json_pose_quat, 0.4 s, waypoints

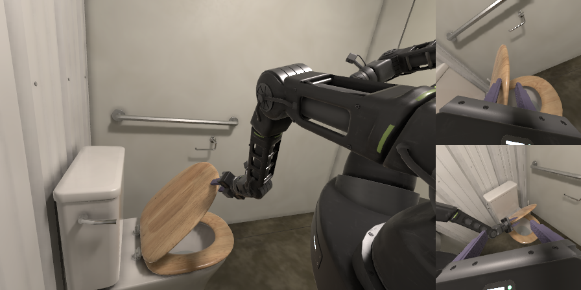R 232 -366 1123, 74 26 -62, 31 -95 -3, 110. L 516 -314 750, 71 -53 -47, -69 -38 -61, 36. Camera 238 429 1163, 36 -89 -29, -90 -41 13
{"right": {"position": [0.232, -0.366, 1.123], "rotation": [0.083, -0.891, -0.136, -0.425], "gripper": 0.110}, "left": {"position": [0.516, -0.314, 0.750], "rotation": [0.033, -0.655, 0.554, -0.513], "gripper": 0.036}}

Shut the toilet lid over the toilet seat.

{"right": {"position": [0.233, -0.365, 1.123], "rotation": [0.083, -0.891, -0.136, -0.426]}, "left": {"position": [0.472, -0.363, 0.672], "rotation": [0.054, -0.560, 0.653, -0.506], "gripper": 0.046}}
